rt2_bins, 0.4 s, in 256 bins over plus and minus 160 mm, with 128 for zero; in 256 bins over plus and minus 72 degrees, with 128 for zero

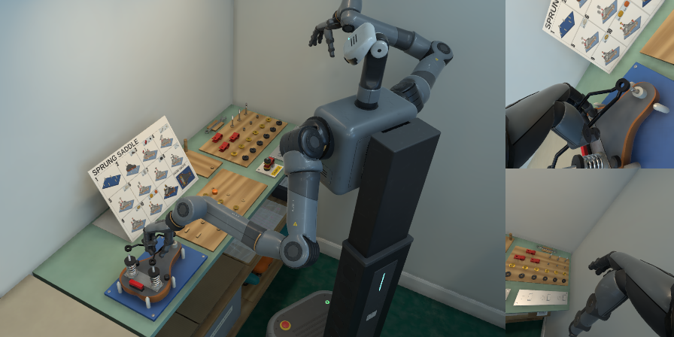R 550 -253 501, 0 0 -100, 100 0 0, 96, tips 17 -13 122, 29 106 123, 6 107 125, -18 107 121. L 243 617 118, -19 32 -93, -86 -50 1, 16, tips 17 -26 123, 25 -62 124, 6 -56 123, -14 -43 56. Base. Camera -789 953 1287, 65 -44 -62, -54 -84 3

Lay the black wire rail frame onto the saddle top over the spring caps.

0 128 128 128 128 128 128 0 128 128 128 128 128 128 128 128 128 128 128 128 128 128 125 127 129 128 252 128 128 128 128 128 128 128 128 128 128 128 128 128 128 128
